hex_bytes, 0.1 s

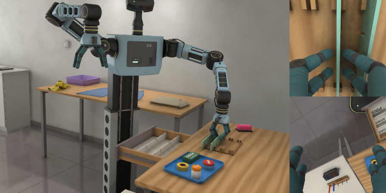R -228 158 1298, 0 100 0, 85 0 52, 112, tips 19 -66 131, 19 66 131, -19 66 131, -19 -66 131. L 428 545 1529, 0 100 0, -86 0 50, 16, tips 19 16 131, 19 -16 131, -19 -16 131, -19 16 131. Base. Camera 1411, 1 22 98, 100 -5 0

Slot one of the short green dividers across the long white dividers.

800800800800800800000800800800800800800800800800800800800803804805800800800DF78007E68008008218008008198008007E6800800800800
